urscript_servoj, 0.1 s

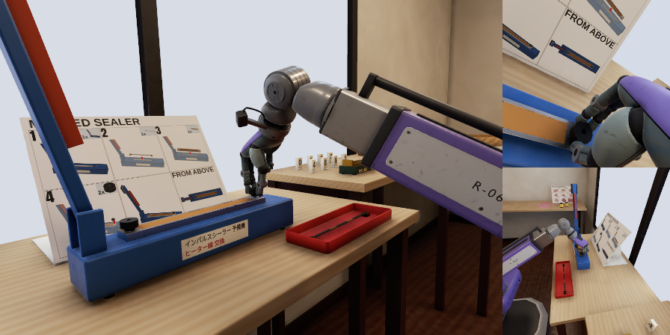R joints -16 118 62 -18 -85 27, 622 123 97, 0 0 -100, 97 -25 -1, 19, tips 14 30 121, 24 64 123, 6 64 122, -8 30 74, -17 31 66. Torso joints 346. Base. Camera 111 574 236, 75 -65 -13, -66 -75 -4
servoj([-0.2827, 2.0552, 0.062, -0.3066, -1.4869, 0.4692])
rq_move(203)
set_thumb([0.014, 0.030, 0.121])
set_index([0.024, 0.064, 0.123])
set_middle([0.006, 0.064, 0.122])
set_ring([-0.008, 0.030, 0.074])
set_little([-0.017, 0.031, 0.066])
set_torso([0.346])
set_base([0.000, 0.000, 0.0000])

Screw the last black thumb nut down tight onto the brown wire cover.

servoj([-0.3718, 2.0264, 0.096, -0.5808, -1.6947, 0.9502])
rq_move(244)
set_thumb([0.016, 0.040, 0.118])
set_index([0.023, 0.059, 0.121])
set_middle([0.006, 0.060, 0.121])
set_ring([-0.008, 0.030, 0.073])
set_little([-0.016, 0.031, 0.065])
set_base([0.000, 0.000, 0.0001])
